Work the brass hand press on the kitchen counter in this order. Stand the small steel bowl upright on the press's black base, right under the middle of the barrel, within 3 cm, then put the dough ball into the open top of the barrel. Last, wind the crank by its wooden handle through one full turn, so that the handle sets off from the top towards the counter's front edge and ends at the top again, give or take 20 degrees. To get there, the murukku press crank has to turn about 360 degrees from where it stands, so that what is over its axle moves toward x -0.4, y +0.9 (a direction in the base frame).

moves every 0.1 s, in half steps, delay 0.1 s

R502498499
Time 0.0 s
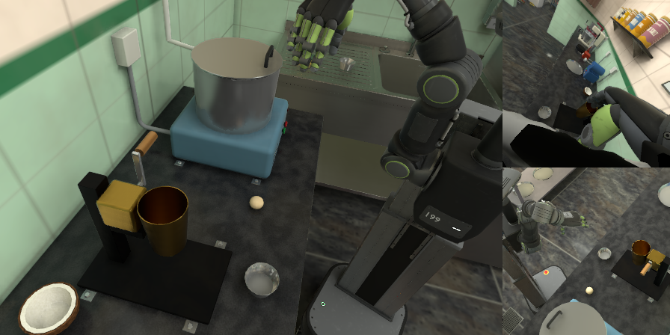C543 R540560392500600500442500418083t516498613i525600610m507602614r489602610l471598591e603563389

Rt500499500i500501500
Rt500496499i500506498m500503499r500502499
R503500498t500490497i500511494m500508496r500506497l499503498
Rt500487494i500515491m500511493r500509495l499505496
Rt500488494i500511492m500510493r500512492l497511491
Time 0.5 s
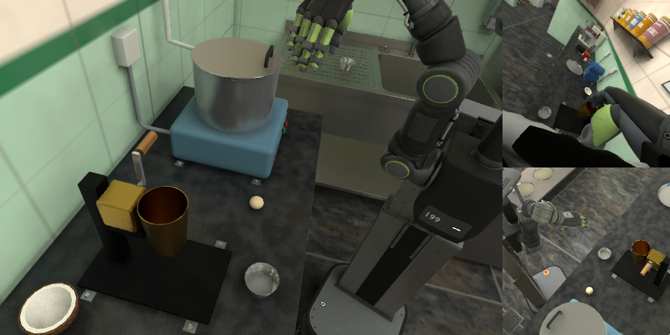C543 R540560392500600500443500418083t516494612i525605608m507605613r489604609l471598591e603563389

Ri500506495m500509494l498510492
Rr500506495
Rm500503498r500504497
Rt500499500l499503497
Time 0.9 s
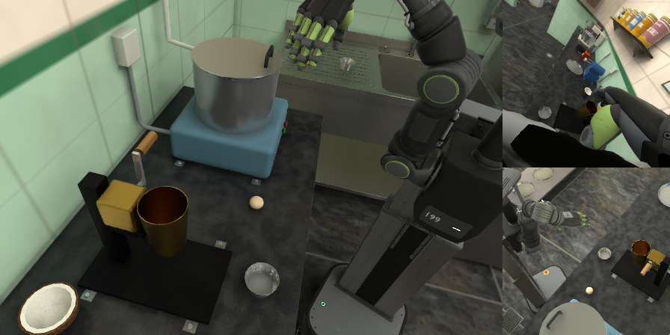C543 R540560391500600500443500418083t516483607i525615600m507616606r488615602l469607584e603563389

Rl499503497
R501502494497498500500
R497508490496494498500
R494516485492488496500
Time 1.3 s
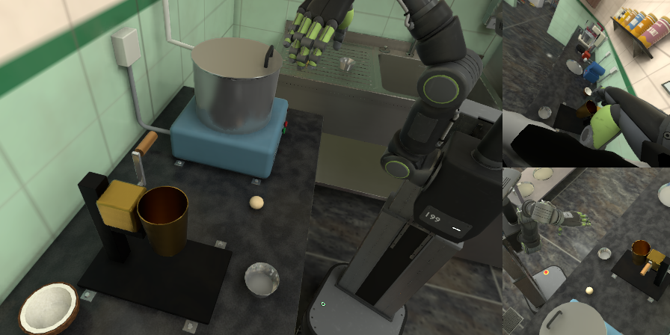C543 R540560391500600499443500418083t516482607i525615600m507617605r488617600l468609582e603563389

R492524479488484494500
R491532472482480493500
R491536464480478493500
R492542459476474491500
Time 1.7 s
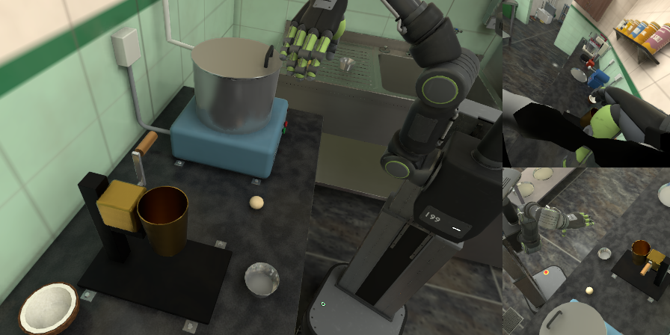C543 R538565387504600491452495413083t516482607i525615600m507617605r488617600l468610581e602564389

R491548452472472489500
R495554446468468487500
R500558440464468485500
R505560434460468483500
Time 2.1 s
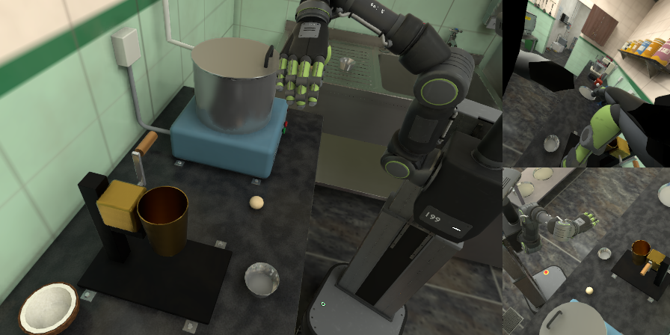C543 R536574378515595474469480407083t516482607i525615600m507617605r488617600l468610581e600564388

R513564428454470482500e488502504
R521564424453472480500e488502507
R531564422450476477500
R540564420449480475500
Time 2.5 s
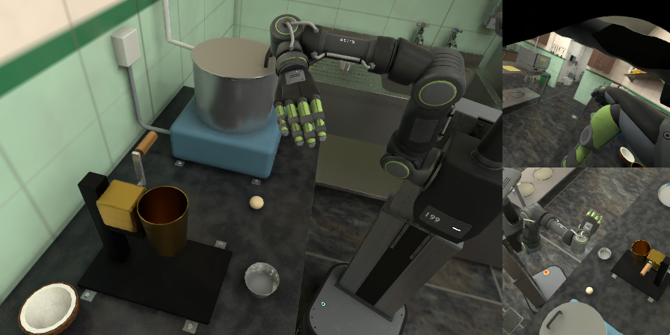C543 R539587363535581452485455412083t516482607i525615600m507617605r488617600l468610581e597565389

R550564420448484471500
R558556417448488464500
R550536413453496443500e478508491
R525510414463502423500e476512478
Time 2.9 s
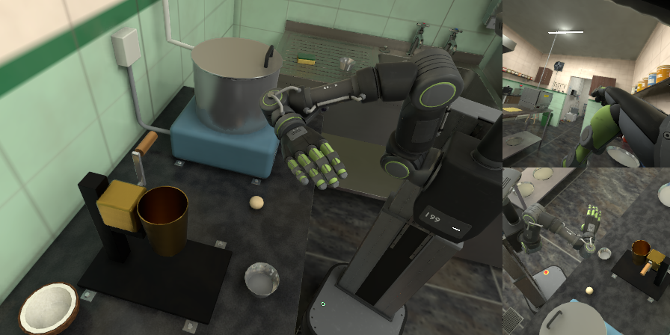C543 R549599346555550433482429432083t516482607i525615600m507617605r488617600l468610581e594565389

R501494422472502409500e474516469
R485494434474500402500e475518466
R476502448472498399500e476522465
R470516460469498396500e475524464
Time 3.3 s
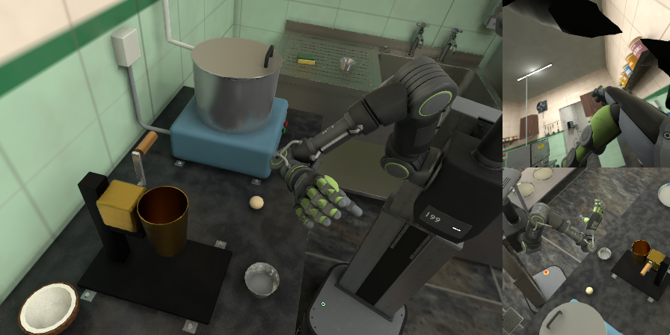C543 R551598330568495427441438449083t516482607i525615600m507617605r488617600l468610581e589568383

R468544467469504401500e466528468
R476582468473524423500e443540477
R490612467486546451500e421556491
R500622470500560467500e411568504
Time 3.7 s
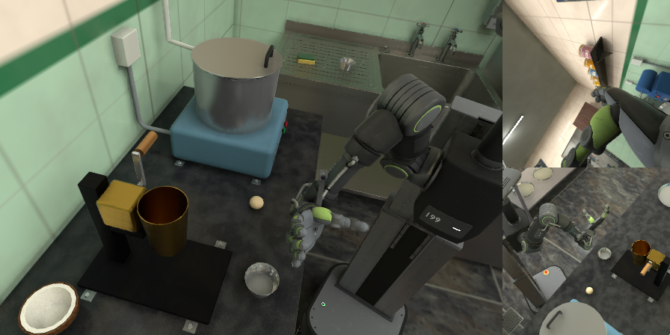C543 R544606323543441432410478462083t516482607i525616600m507617605r488617600l468610581e582575377

R506614478514564475500e414574515
R508602487525564474500e424576522
R507592492535564474500e432576529
R504580499543558470500e440574537
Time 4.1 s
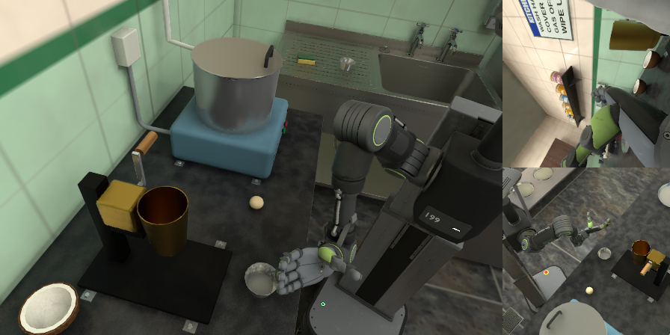C543 R543629318496441419400500505083t516482607i525616600m507617605r488617600l468610581e564589379

R500572507549552468500e449574545
R494566515552546469500e457570550
R491558522554538469500e468566551
R488550527553532468500e475562556
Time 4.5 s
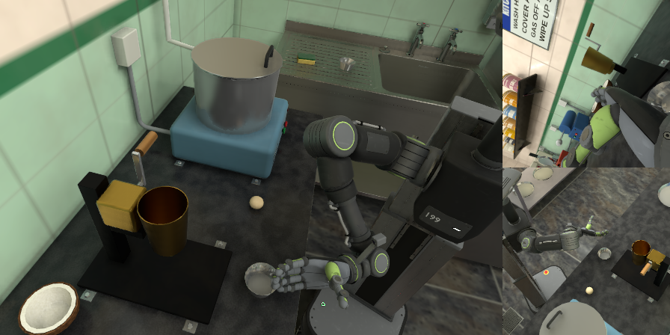C543 R541648320450479416413513548083t516482607i525616600m507617605r488617600l468610581e552608390

R485544534553528468500e481558559
R483538538552522469500e487550562
R483532540550516470500e492542563
R481526544547510470500e499536566
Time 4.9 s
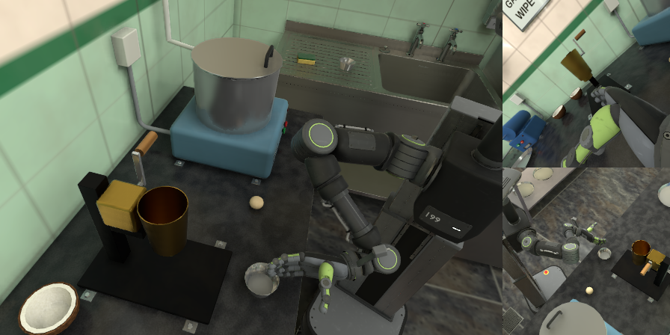C543 R537657326436517425426511566083t516482607i525616600m507617605r488617600l468610581e549616399

R482522546541508472500e503528560
R482518546538506474500e505526556
R485514544535502476500e508522551
R487510542532500479500e510514547
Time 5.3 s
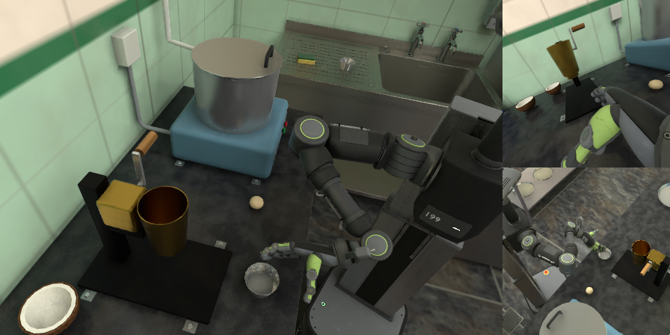C543 R533663336439551440432505573083t516482607i525616600m507617605r488617600l468610581e550623411

R488508541528500481500e511510542
R490504537524498485500e510508537
R492502533520498487500
R493500528517498490500
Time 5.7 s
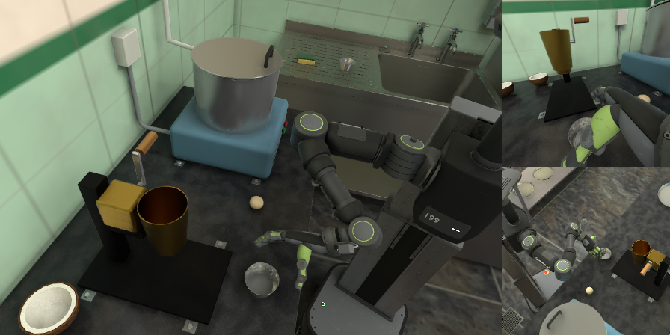C543 R531665345447570452432499573083t516482607i525616600m507617605r488617600l468610581e552625420

R497498522514498492500
R498498517510500493500
R500500510506500495500
R499500506
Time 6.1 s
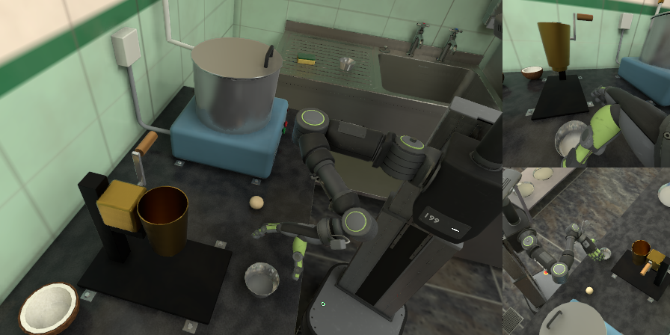C543 R530666350453578458431497572083t516482607i525616600m507617605r488617600l468610581e554625424

hold
hold
hold
hold
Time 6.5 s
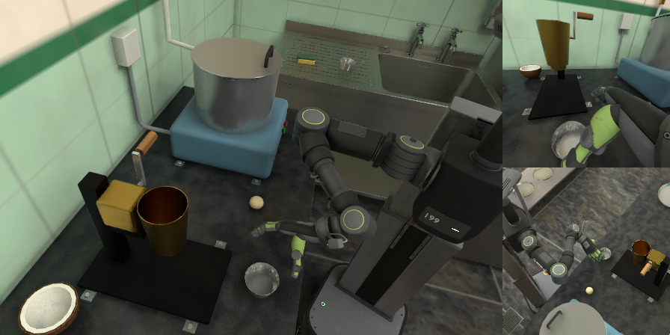C543 R529666351454579460431496572083t516482607i525616600m507617605r488617600l468610581e554625425

hold
R503498498
hold
R503498498
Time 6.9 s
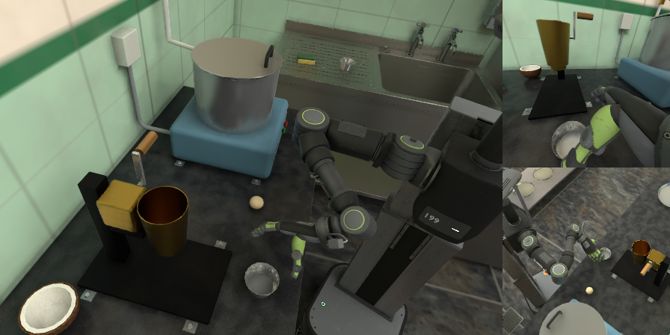C543 R529666351454579460431496572083t516482607i525616600m507617605r488617600l468610581e554625425

hold
hold
R498516497499494498500t500503500i500498502m500497502r500498502l501498502
R493536490498488497500t500504502i500498501m500499501r500495504l501497503
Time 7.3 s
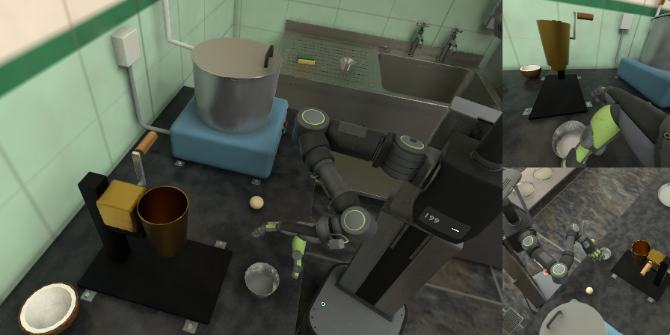C543 R530666350454579460431496572083t516482607i525616600m507617605r488617600l468610581e554625425

R486558485498484497500t500518505i500493503m500495501
R482568483496484498500t500503500i500496502m500497502
R484566482496488498500t500512503i500495503m500497502
R488556484t500524502i499490504m500494502
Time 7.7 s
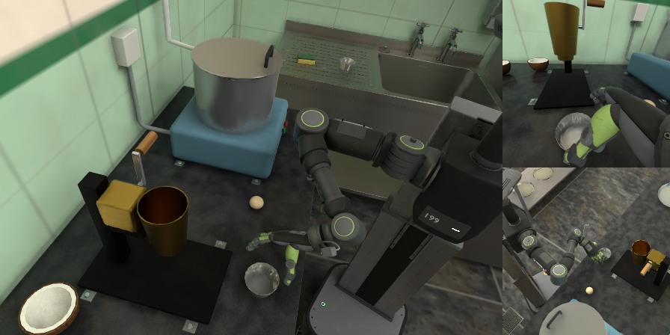C543 R527676348459579454424499565083t516493610i525610603m507613606r489613604l468607584e555627426

R492542486t500495498i500501500m500499501
R494532489
R497518492m500503500
hold
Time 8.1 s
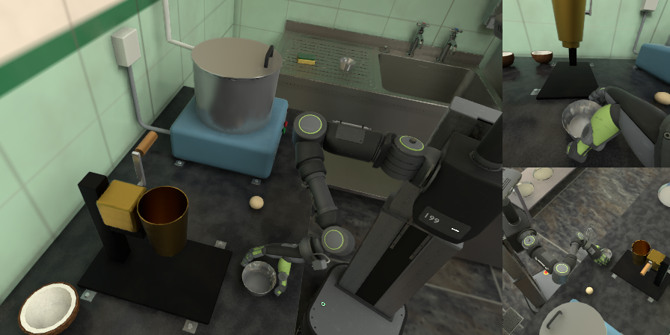C543 R525686345461579452423500563083t516496610i525609604m507611608r489612604l469607584e553628423

hold
hold
hold
R495500504t500502501i500498501m500497502r500496502l501497502
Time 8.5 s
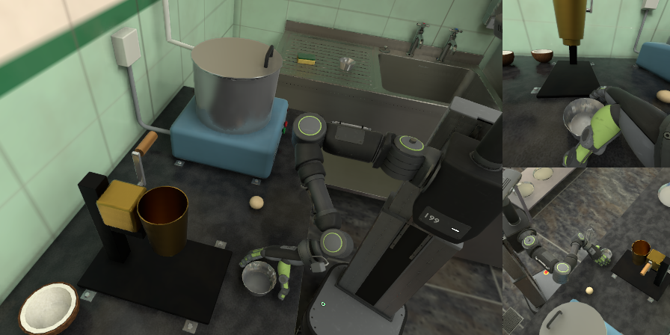C543 R524687345461579452423500563083t516488608i525611603m507613608r489612604l469607584e553628422

R490498507t500505503i500496503m500495503r500494504l501496503
R490480507i500496503m500495503l501496503
R491460504i500496503m500495503r500495503l501495504
R470456503500506500500t500498499i500494504m500495503r500492504l501495504
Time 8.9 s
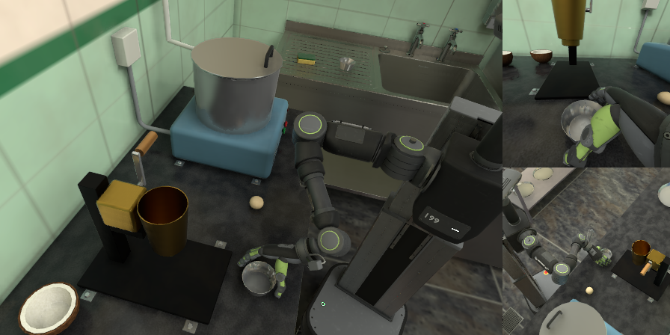C543 R523686346461579452423500563083t516491610i525608605m507609611r489608607l469603587e554628424

R442464506500512500500t500497498i500493504m500495503
R418480507500516500500t500498499i500493503m500494502r500495502l501495503
R409494508500516500500t500505503i500494503m500494501r500496501l501496502
R407498509501516502500i500495502m500494500l501497502
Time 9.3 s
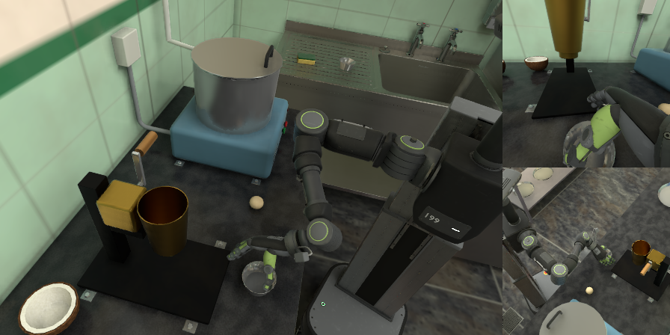C543 R512679347458579455427501568083t516490609i525601610m507603614r489600610l470598591e554626425

R407500512501518502500t500506503i500496501m500495500r500494500
R408500511500518500500t500506502i501500500m500495500r500494500
R407502509500516500500t500507501i500501500m500495500r500495500
R409504508500512500500m500495500r500494500l500497501
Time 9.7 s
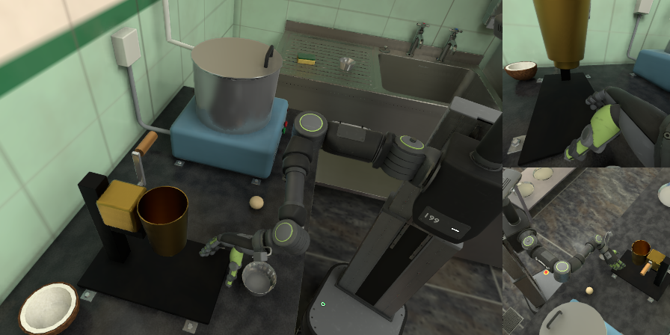C543 R493679349453579461436500577083t516496613i525595611m506596614r489594611l471595592e552626420

R413508510501508502500t500504500m500495500r500494500
R427512509t500505500i500496501m500495500r500494500l500498501
R446514508500502503500t500505500m500495500r500494500l500504499
R466516505t500505500i500496501m500495500r500494500
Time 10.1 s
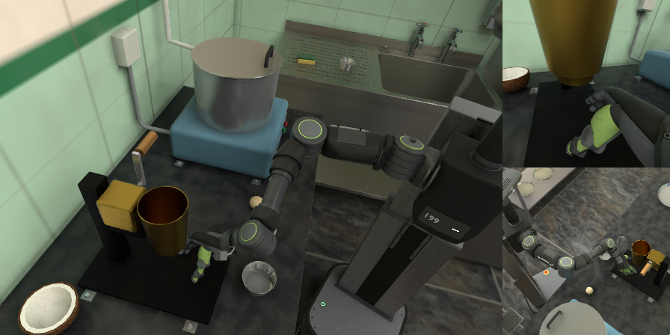C543 R475681351451579464441500581074t516503613i525596611m506590614r489587611l471592593e550625413

R482514503t500505500m500495500r500494500l500501499
R494510502t500505500m500495500r500495500l500496502e502510496
Rt500505500i500498501m500495500r500495500l500495502e501508502
Rt500505500m500495500r500495500l500495502
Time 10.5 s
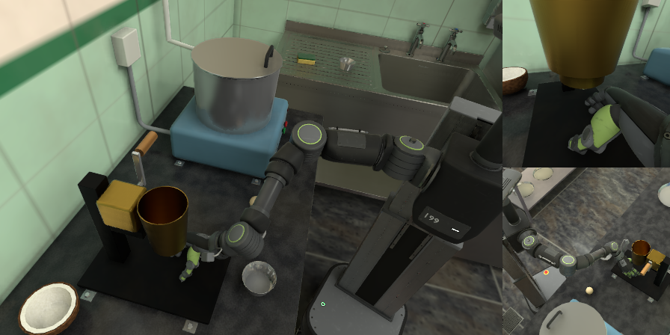C543 R470684352450579464441500581063t516508613i525592612m506584614r489580611l472592594e550626410

Rt500505500i500497501m500495500r500495500l500495502
Rt500505500i500495501m500495500r500495500l500495502
Rt500505500i500495501m500495500r500495500l500495502
Rt500505500m500495500r499495500
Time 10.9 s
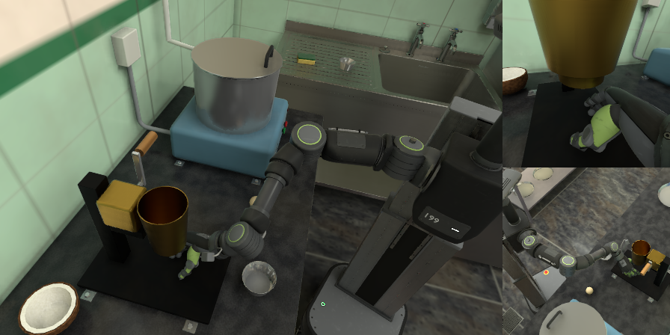C543 R470684352450579464441500581053t516514613i525589613m506578614r489576611l472585597e550627410

Rt500505500i500495501m500495500r499495500l500496501
Rt500505500i500495501m500495500r499495500l500497501
Rt500505500m500495500r500495500
R502500499t500505500i500496500m500495500r500495500l500497501
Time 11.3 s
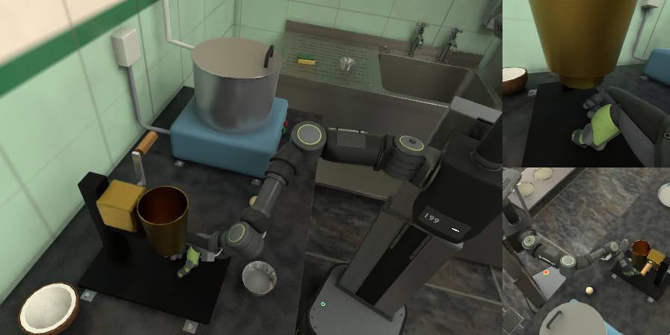C543 R470684352450579464441500581041t516520613i525583614m506572614r489572611l472580598e550627410

Rt500505500i500494500m500495500r500494500l500496501
Rt500505500i500494500m500495500r499494500l500496501
Rt500505500i500494500m500495500r499494500l500496501
Rt500505500i500494500m500495500r499493500l500496500
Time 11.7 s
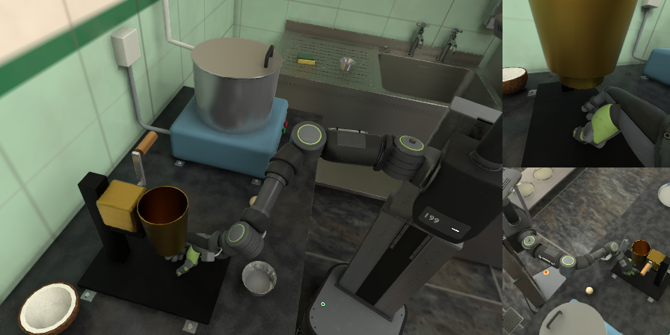C543 R470684352450579464441500581028t516525613i525573614m506566614r489567612l472576599e550627410

Rt500505500m500495500r500493499l500495500
Rt500505500i500496500m500495500r500492499l500494500
Rt500505500i500497500m500494500r500493499l500494500
Rt500505500i500497500m500494500l500494500
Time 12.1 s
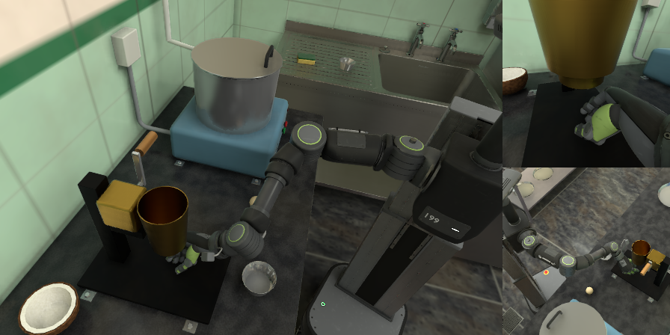C543 R470684352450579464441500581017t516531613i525567613m506560615r489560611l472567599e550627410

Rt500506500i500495499l500494500
Rt500506500r500498500l500495500
Rt500506500i500495499l500496500
R503498498t500501500i501503501m500508500r500507500l500506500
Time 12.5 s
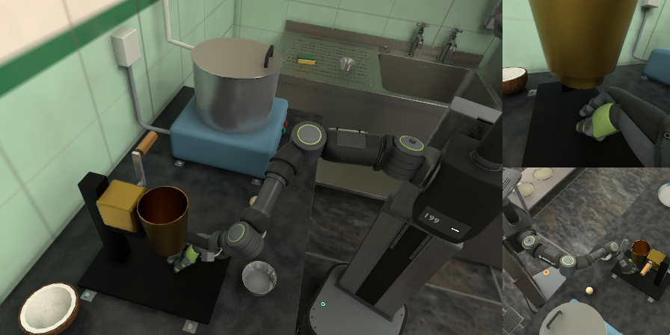C543 R470684352450579464441500581005t516537614i524561612m506555615r489556611l472559599e550627410

R516494498t500493500i501509502m500513501r500515499l500511501
R529488498500498500500t500487500i500515502m500520501r499524500l500514500
R542480499500496500500t500483500i500517501m500519500r500518500l500514499
R552474499500496500500t500481500i500518500m500518499r500515500l500515498
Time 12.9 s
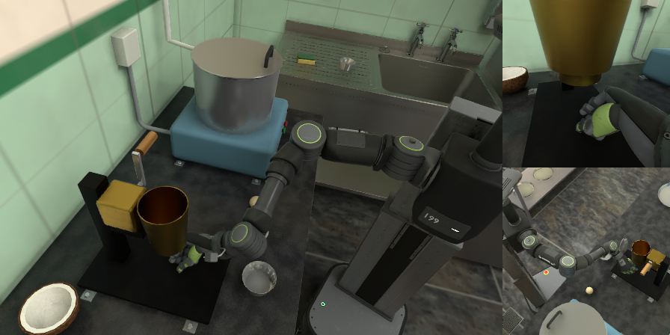C543 R472683352450579464441500580017t516534614i525567613m506566615r489569611l472567599e550626412

R565470497500494500500t500480500i500518499m500517499r500515500l500515497
R575466497500494500500t500480499i500519497m500519499r500516500l499515496
R582468496500492500500t500480499i500518496m500519499r500518498l499514495
R585470497500492500500t500481497i500516495m500519497r500517496l498515493
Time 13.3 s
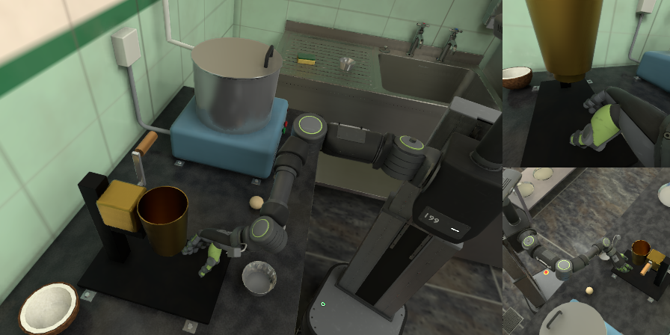C543 R484678351452579462438500578060t516511614i525587613m506589615r489590612l472585596e552625419

R586478495500490500500t500481494i500519491m500518493r500517493l497516490
R586486495500488500500t500483494i500517491r500514492l497515489
R588492494500488500500i500514491m500511493r500510494
R587494493500488500500i500510493r500507495
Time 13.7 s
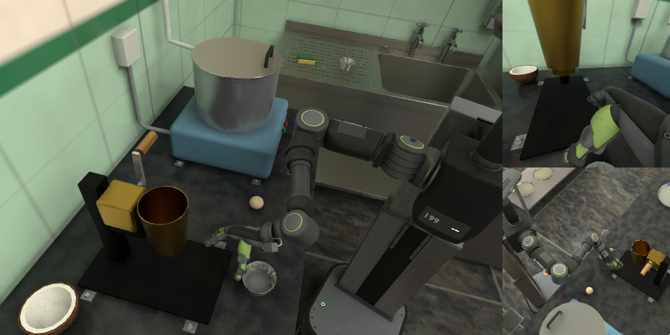C543 R504673351455579458432500573083t516487609i525608606m506612608r489611604l469604586e555626427

R585496494500488500500i500507494
R580496493500488500500i500502497l499503497
R566498495500490497500i500500499l499503497
R549498496500492497500
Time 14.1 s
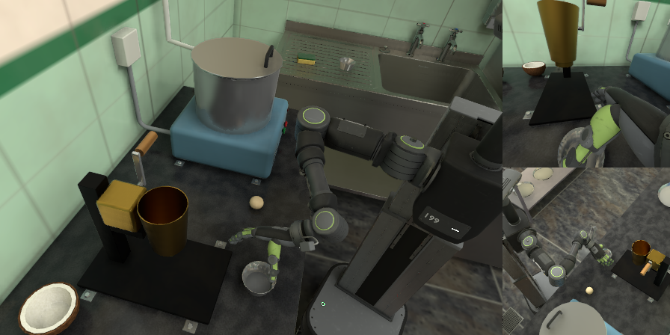C543 R519672350458578455427500568083t516483607i525616600m507617605r489616601l469606584e556626429

R528498497l499503497
R510498497500498500500l499503497
R502500499
hold
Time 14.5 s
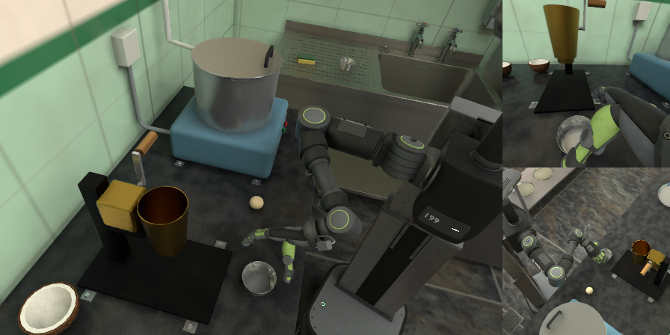C543 R525672349460579453424500565083t516483607i525615600m507617605r489617601l468608583e556627429

hold
hold
R500520497t500503500i500497502m500497502r500497502l501498502
R498540494t500501500i500499500m500499500r500495503
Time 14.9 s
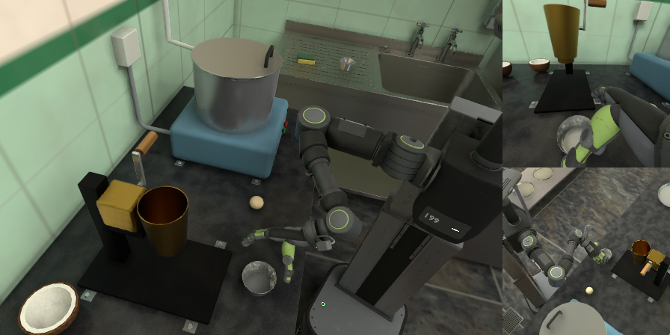C543 R525672349460579453424500565083t516483607i525615600m507617605r489617601l468609582e556627430

R493556488t500506503i500497502m500498501r500496503
R491558484t500503501i500497503m500497503
R492550486t500505501i500500501m500499500
R494536489t500509502i500498501m500498501
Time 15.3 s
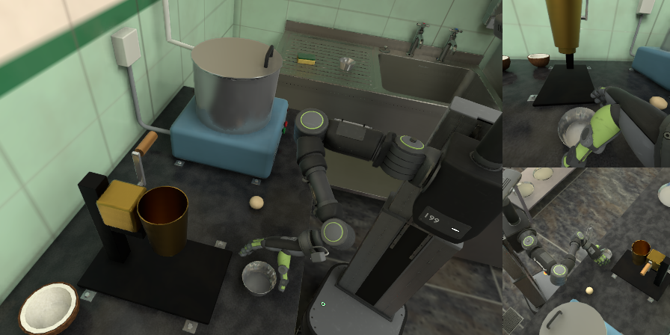C543 R523684347460579453424500565083t516488609i525612602m506614607r489613604l469607584e554627424

R498518494t500499499i500498501m500499501
R500506497t499500500i500496502m500498501
Rt500496498i500499501m500499501
hold
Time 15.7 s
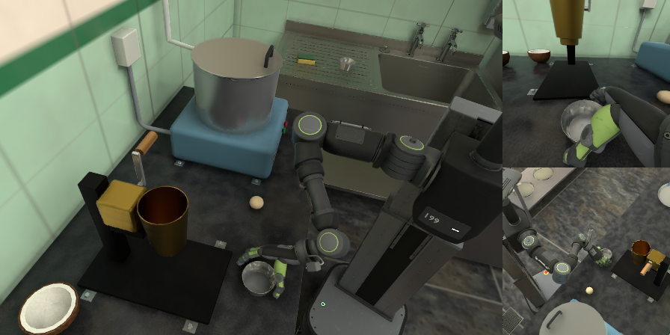C543 R522687346460579453424500565083t516490609i525610603m506613608r489612604l469607584e553627422

Rt500498499
Rt500504502i500496503m500496503r500495503l501496503
Rt500504503
Ri500494503m500495503r500495503l501496503
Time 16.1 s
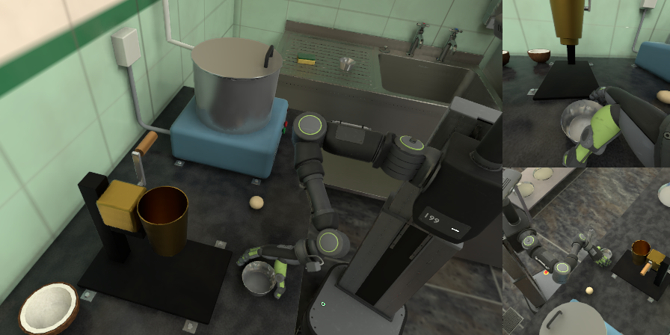C543 R522687346460579453424500565083t516489608i525610604m506612609r489612604l469606585e553627422

Rt500504502i500493504m500494503r500495503l501495503
Rt500497498m500495503r500495503l501495503
Rt500495497i500495503m500495503r500495503l501496503
Rt500498499i500494502m500495502r500495502l501497503
